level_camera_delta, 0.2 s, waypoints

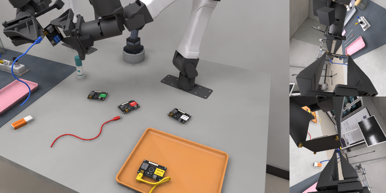R -315 291 657, 27 20 -94, -25 -93 -27, 10. L -260 283 704, -97 25 1, 24 93 26, 64. Camera 531, 0 61 80, 100 0 0

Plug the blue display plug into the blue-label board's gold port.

R500500501500500500490 L500500500500500500490
